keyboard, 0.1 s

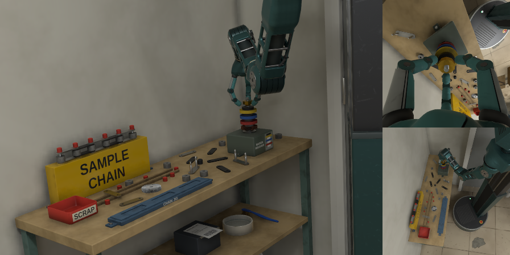R 163 389 1975, 0 100 0, -24 0 -97, 42, tips 0 -29 152, 25 15 152, -26 15 152. Base. Camera 571, -2 23 97, 100 8 0

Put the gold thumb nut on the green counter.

> x2 thumb 0 3 -1 index -2 -1 -1 middle 1 -1 -1
